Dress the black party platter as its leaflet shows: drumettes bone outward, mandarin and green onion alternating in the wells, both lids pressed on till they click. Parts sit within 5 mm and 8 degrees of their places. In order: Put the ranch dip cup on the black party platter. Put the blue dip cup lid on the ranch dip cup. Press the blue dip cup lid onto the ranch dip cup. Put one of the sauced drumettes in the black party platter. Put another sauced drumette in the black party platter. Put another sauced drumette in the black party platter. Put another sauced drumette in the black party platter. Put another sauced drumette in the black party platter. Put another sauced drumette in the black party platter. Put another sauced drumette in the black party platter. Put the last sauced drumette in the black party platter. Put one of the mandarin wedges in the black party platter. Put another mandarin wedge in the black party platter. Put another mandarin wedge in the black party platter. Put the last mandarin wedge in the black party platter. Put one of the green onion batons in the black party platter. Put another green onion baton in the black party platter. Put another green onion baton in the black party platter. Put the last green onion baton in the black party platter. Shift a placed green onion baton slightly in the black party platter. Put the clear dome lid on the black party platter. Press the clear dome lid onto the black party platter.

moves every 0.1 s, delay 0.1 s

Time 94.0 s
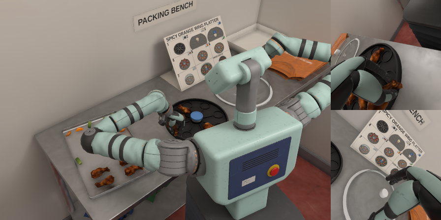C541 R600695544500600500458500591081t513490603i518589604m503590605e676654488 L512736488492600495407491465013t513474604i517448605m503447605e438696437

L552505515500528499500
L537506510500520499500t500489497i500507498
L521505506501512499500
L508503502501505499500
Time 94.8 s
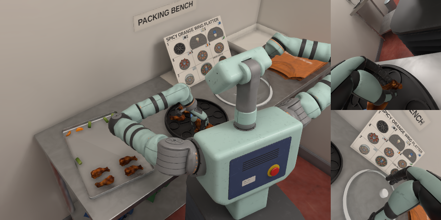C541 R600695544500600500458500591081t513490603i518589604m503590605e676654488 L536740496491600500401491512013t512474604i518449605m503447605e458701462

L499506498
L499514497501501500500
L499517498
L499518498
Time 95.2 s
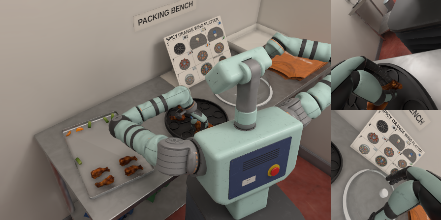C541 R600695544500600500458500591081t513490603i518589604m503590605e676654488 L536744496491600500401491513013t512474604i518449605m503447605e458703461

L499514498500500500500
L500509498t501491498i500505499m500503499
L500504499t500497499i500502499m500501499
Lt500501500i500499500m500499500
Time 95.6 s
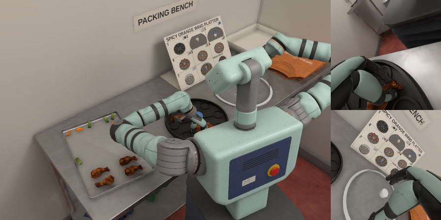C541 R600695544500600500458500591081t513490603i518589604m503590605e676654488 L536750496491600500401491513014t512474604i518448605m503447606e458708460

Lt500501500i500499500m500499500
Lt500502500i500498500m500498500
Lt500502500i500497500m500497500
Lt500503500i500497500m500496500
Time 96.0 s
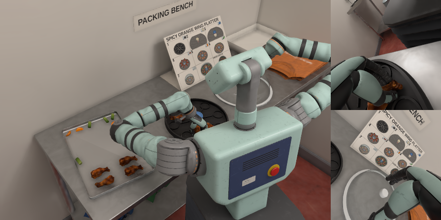C541 R600695544500600500458500591081t513490603i518589604m503590605e676654488 L536750496491600500401491513018t512477604i518447605m503446605e458708460

Lt500501500m500496500
Lm500496501
hold
Lm500497501
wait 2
L499494499m500497501
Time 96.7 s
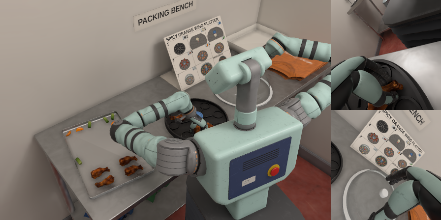C541 R600695544500600500458500591081t513490603i518589604m503590605e676654488 L536750496491600500401491513022t512478604i518444605m503443605e458708460

L499487499
L500477499i500499500m500499500
L500470499t501501500m500501499
L500474498i500499500
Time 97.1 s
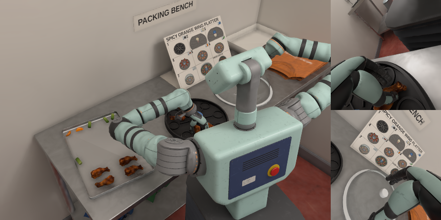C541 R600695544500600500458500591081t513490603i518589604m503590605e676654488 L536745496491600500401491513023t512478604i518444605m503440606e458704461

L500483498i500499500m500502500
L499491499m500501500
hold
hold
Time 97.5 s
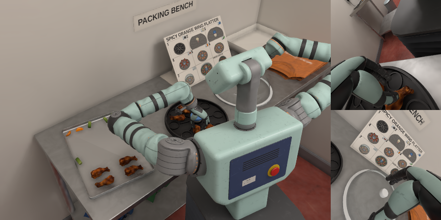C541 R600695544500600500458500591081t513490603i518589604m503590605e676654488 L536737496491600500401491513024t513479604i518443605m503442605e457699462

hold
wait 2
L499499498
hold
hold
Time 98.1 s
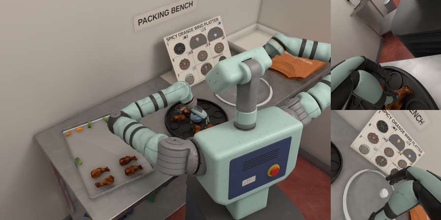C541 R600695544500600500458500591081t513490603i518589604m503590605e676654488 L536737496491600500401491513024t513479604i518443605m503442605e457699462

hold
B499497502
B498487509
B496474518
B493462527
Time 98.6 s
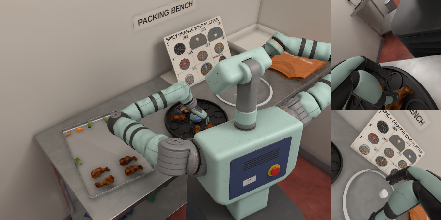C541 R600695544500600500458500591081t513490603i518589604m503590605e677653489 L536737496492600500401492512024t513479604i518443605m503442605e459699461

B491453534
L504498500 B491445539
B491441542
B491441542
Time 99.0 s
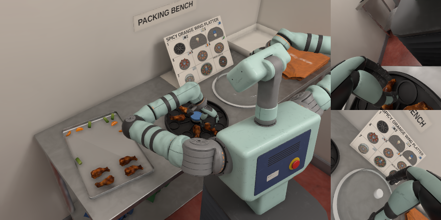C541 R607695553500600500449500586081t513490603i518589604m503590605e689653505 L549737498491600499400491502024t513479604i518443605m503442605e474699456

B491445540
B492452535
B493461528
B495472520
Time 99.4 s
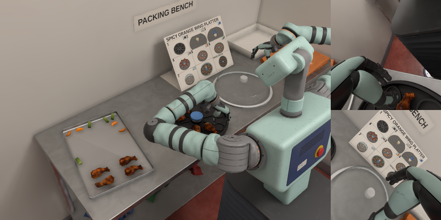C541 R613695563500600499439500580081t513490603i518589604m503590605e700654527 L561737502491600498401491491024t513479604i518443605m503442605e493699451

B497485510
hold
hold
hold
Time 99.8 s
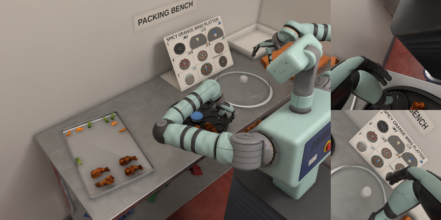C541 R616695568500600499436500576081t513490603i518589604m503590605e703654534 L567737504491600498401491486024t513479604i518443605m503442605e499699449

hold
hold
hold
hold
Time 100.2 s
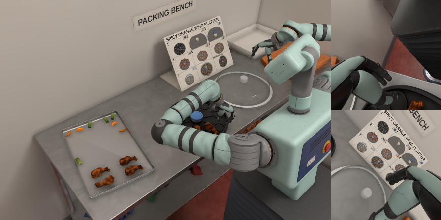C541 R615695567500600500436500577081t513490603i518589604m503590605e703653533 L566737504492600498401491486024t513479604i518443605m503442605e499699450

hold
hold
L499498498
L495498496500497500500
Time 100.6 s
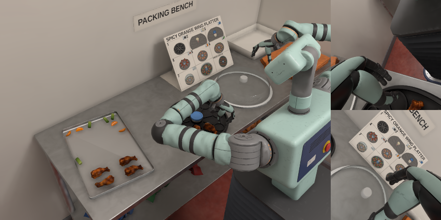C541 R615695567500600500436500577081t513490603i518589604m503590605e703654533 L566737504492600498401491486024t513479604i518443605m503442605e499699450

L488497492500493500500t500503500i500497500m500497500
L477497485500487500500
L465498479500481500500
L454499473500475500500
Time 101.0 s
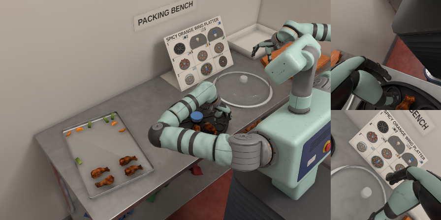C541 R615695567500600500436500577081t513490603i518589604m503590605e703654533 L561737500492600497404491475028t513481604i518441605m503440605e495698443

L448499470500471500500
L446499468500470500500
L446499468500470500500
L446499468499470500500
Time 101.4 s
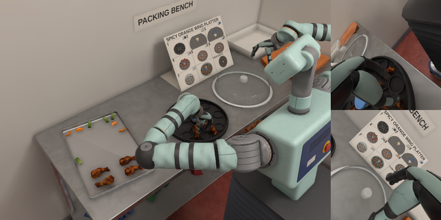C541 R615695567500600500436500577081t513490603i518589604m503590605e703653533 L538736488494600495422492438030t513482604i518440605m503439605e487693414

L446499469499470500500
L446499469499470501500
L445499469499470501500
L445499468500470500500
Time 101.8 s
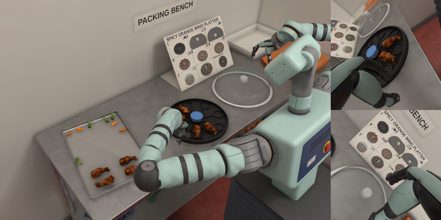C541 R615695567500600500436500577081t513490603i518589604m503590605e703654533 L514737474497600492459492409030t513482604i518440605m503439605e490682387

L446499468500469500500
L446499469500470501500
L447500469500471501500
L453503472499473501500
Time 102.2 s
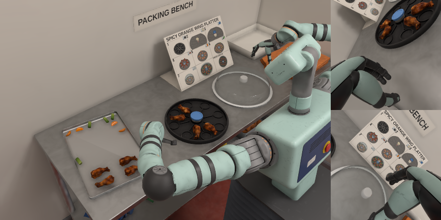C541 R615695567500600500436500577081t513490603i518589604m503590605e703654533 L493737462501600492499492400030t513482604i518440605m503439605e498668372

L461506477499478501500
L473507484500485501500
L485506490500491500500
L494502496500495500500
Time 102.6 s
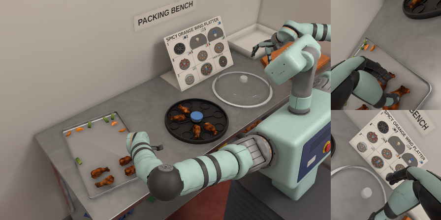C541 R615695567500600500436500577081t513490603i518589604m503590605e703654533 L472739451504600493537492407030t513482604i518440605m503439605e501663369

hold
hold
L501499499
hold
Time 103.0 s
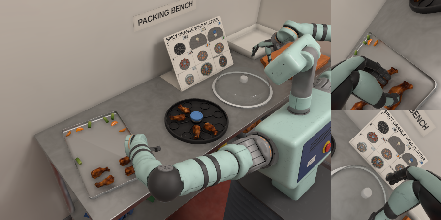C541 R615695567500600500436500577081t513490603i518589604m503590605e703654533 L470740450504600493541492409030t513482604i518440605m503439605e501664369

L501503500
L502510502500501500500
L502516503
L502518502
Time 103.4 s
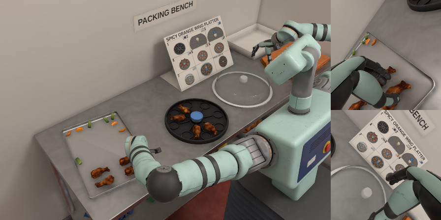C541 R615695567500600500436500577081t513490603i518589604m503590605e703654533 L471744451504600493540491409030t513482604i518440605m503439605e500665370

L502516501
L502512500
L502507499t500494500i500505500m500505500
Lt500488500i500511500m500511500
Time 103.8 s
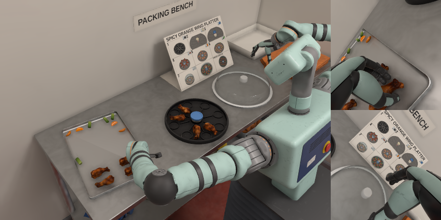C541 R615695567500600500436500577081t513490603i518589604m503590605e703654533 L471751451505600493540491409030t513482604i518440605m503440605e498670371

Lt500493500i500507500m500507500
Lt500495499i500503499m500501499
Lt501491497i499503498m500501498
Lt501488496i499505498m500502498
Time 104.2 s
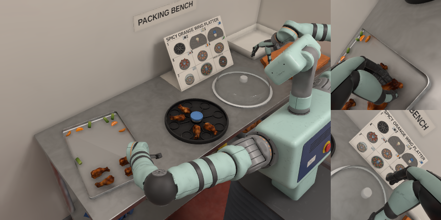C541 R615695567500600500436500577081t513490603i518589604m503590605e703654533 L471751451504600493540491409017t513476605i518447605m503446605e498671371

hold
Li500507498m501504499
hold
hold
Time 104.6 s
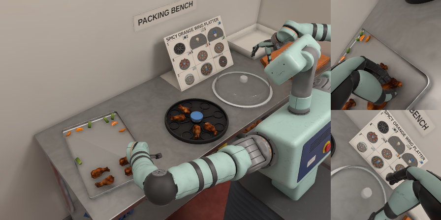C541 R615695567500600500436500577081t513490603i518589604m503590605e703654533 L471751451504600493540491409014t513473604i517446605m503445605e498671371

Lm500504499
hold
hold
L501498500
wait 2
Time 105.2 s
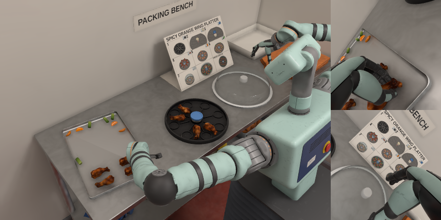C541 R615695567500600500436500577081t513490603i518589604m503590605e703654533 L471751451504600493540491409014t513473604i518447605m504446605e498671371

L501493500
L502487501
L506477508500498500500
L513469517500495500500
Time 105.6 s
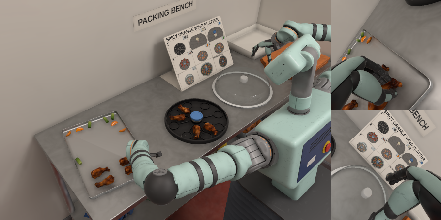C541 R615695567500600500436500577081t513490603i518589604m503590605e703654533 L471749451504600493540492409014t513473604i518447605m504446605e498669371

L521471530500491500500
L529478542500488500500
L534487550500485500500
L536494554500484500500e475539554
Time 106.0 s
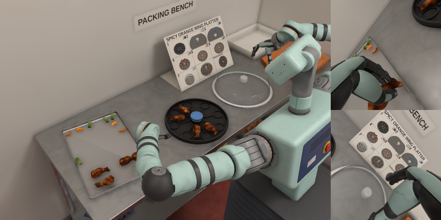C541 R615695567500600500436500577081t513490603i518589604m503590605e703654533 L480737464505600493551491415014t513473604i518447605m504446605e495673376

L537498555500484500500
L538498555500483501500
L538498555500483501500
L538498555500484501500
